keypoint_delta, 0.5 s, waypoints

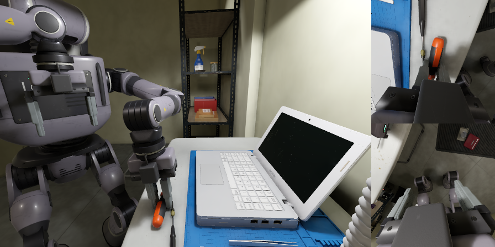R -279 104 380, 0 100 0, -75 0 -66, 94. L -64 281 329, 13 99 -1, -99 13 6, 22. Camera 298, -1 28 96, 100 3 0

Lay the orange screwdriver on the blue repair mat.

R500500500 L503479504522497499479503502
